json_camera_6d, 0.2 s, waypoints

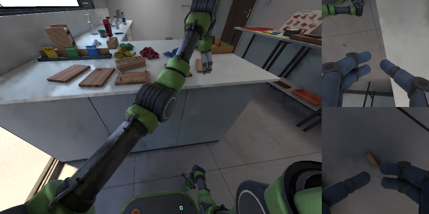R 224 669 902, 1 73 69, 72 -48 50, 13, tips 0 -16 129, 12 15 130, -12 15 130. L 220 -182 522, 29 81 51, 17 -57 80, 13, tips 0 16 145, 12 -15 146, -12 -14 146. Base. Head -6 43. Camera 1133, 0 -73 -69
{"right": {"position": [0.224, 0.669, 0.902], "rotation": [-0.698, -0.489, 0.523, 0.716, -0.484, 0.503], "gripper": 0.013, "thumb": [0.000, -0.016, 0.129], "index": [0.012, 0.015, 0.130], "middle": [-0.012, 0.015, 0.130]}, "left": {"position": [0.220, -0.182, 0.522], "rotation": [-0.941, 0.144, 0.306, 0.173, -0.573, 0.801], "gripper": 0.013, "thumb": [0.000, 0.016, 0.145], "index": [0.012, -0.015, 0.146], "middle": [-0.012, -0.014, 0.146]}, "base": [0.000, 0.000, 0.000], "head": [-0.103, 0.756]}

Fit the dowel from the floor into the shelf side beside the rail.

{"right": {"position": [0.225, 0.680, 0.913], "rotation": [-0.698, -0.490, 0.522, 0.716, -0.485, 0.502], "gripper": 0.013, "thumb": [0.000, -0.016, 0.129], "index": [0.012, 0.015, 0.130], "middle": [-0.012, 0.014, 0.131]}, "left": {"position": [0.220, -0.182, 0.522], "rotation": [-0.941, 0.145, 0.306, 0.173, -0.572, 0.802], "gripper": 0.014, "thumb": [0.000, 0.016, 0.146], "index": [0.012, -0.015, 0.146], "middle": [-0.012, -0.014, 0.147]}, "base": [0.000, 0.000, 0.000], "head": [-0.103, 0.756]}
